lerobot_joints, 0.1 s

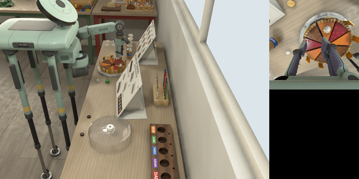R joints -112 104 74 106 72 100 30, 479 380 127, 0 0 -100, -48 -88 0, 43. Torso joints 602. Base. Camera 612 -1457 1045, 0 82 -57, 100 2 2
{"j1.pos": -112.0, "j2.pos": 103.8, "j3.pos": 74.3, "j4.pos": 106.4, "j5.pos": 71.9, "j6.pos": 100.4, "j7.pos": 30.5, "grip.pos": 36, "t1.pos": 601.5, "forward.pos": 0.0, "left.pos": 0.0, "turn_left.pos": 0.0}

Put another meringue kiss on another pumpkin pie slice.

{"j1.pos": -110.6, "j2.pos": 103.1, "j3.pos": 76.2, "j4.pos": 96.4, "j5.pos": 74.9, "j6.pos": 101.6, "j7.pos": 40.0, "grip.pos": 35, "t1.pos": 601.5, "forward.pos": 0.0, "left.pos": -0.2, "turn_left.pos": 0.0}
